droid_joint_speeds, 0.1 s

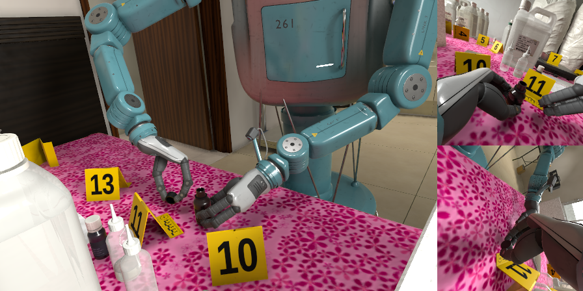R joints 71 66 -98 99 120 -20 -112, 466 -260 39, 38 6 -92, -15 99 0, 18, tips 15 31 124, 21 64 125, 4 64 125. L joints 31 -2 -58 66 -56 -14 139, 490 -167 29, 11 -86 -50, -99 -13 0, 27, tips 15 -26 124, 20 -68 125, 4 -68 124. Torso joints 82. Camera 948 65 363, -86 -36 -35, -35 93 -9

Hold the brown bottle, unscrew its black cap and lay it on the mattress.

[0.47, -0.06, -0.28, 0.00, -0.29, -0.63, 0.96, 0.96, 0.000, 0.000, 0.000, 0.000, 0.000, 0.000, 0.000, 0.000, 0.000, 0.00, 0.00, 0.00, -0.01, 0.00, 0.00, 0.00, 0.88, 0.000, 0.000, 0.000, 0.000, 0.000, 0.000, 0.000, 0.000, 0.000, 0.000]
